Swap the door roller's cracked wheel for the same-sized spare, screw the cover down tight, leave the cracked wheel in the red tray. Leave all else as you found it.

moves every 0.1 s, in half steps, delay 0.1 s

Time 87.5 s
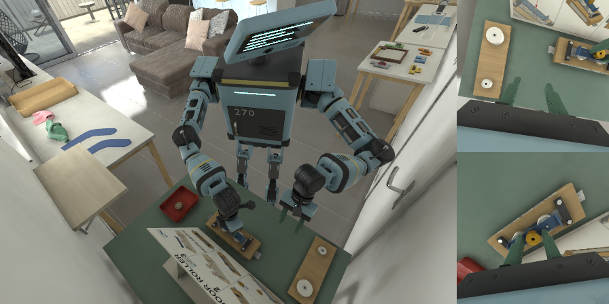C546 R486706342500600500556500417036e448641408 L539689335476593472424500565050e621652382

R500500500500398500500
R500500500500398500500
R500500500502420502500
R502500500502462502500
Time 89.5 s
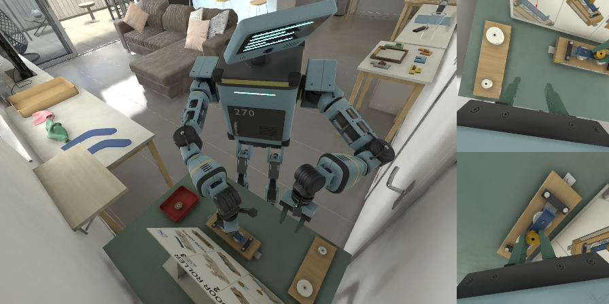C546 R486706342500600501504501400025e449642408 L539689334476593472424500565050e621652382

R500500500498612500500
R500498500498612500500
R500498500496610499500
R500498502496610499500
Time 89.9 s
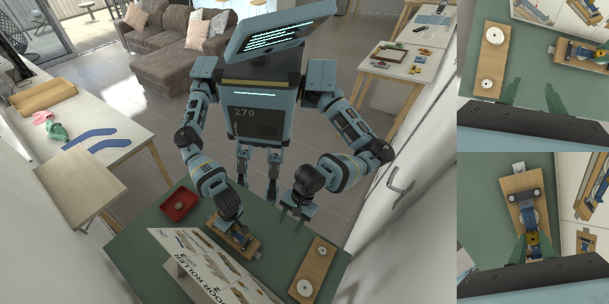C546 R486706342500600501429501430025e449643408 L539689335476593472424500565050e621652382

R500498502498610500500
R500498502498610500500e505514503
R500498502498612500500
R500498502498612500500
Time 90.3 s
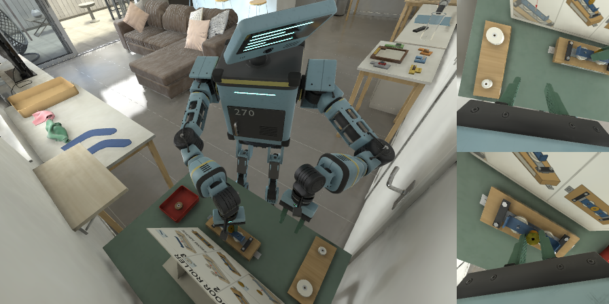C546 R485706342500600500400500505025e449646409 L539688334476593472424500565050e621652382

R500498502500610500500
R500498500498610500500
R500498500498610500500
R500498500498610498500
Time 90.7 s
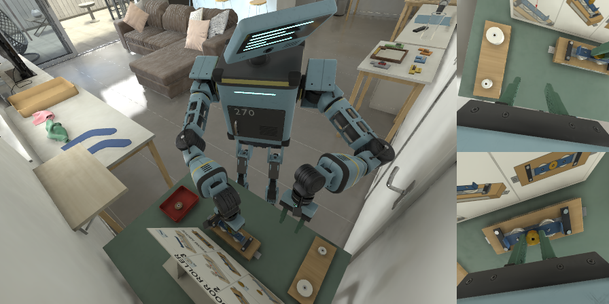C546 R485706342500600500437500578025e450647410 L539689335476593472424500565050e621652382

R502498500498610498500
R502498500498610500500
R502498500496610499500
R500498500496612499500
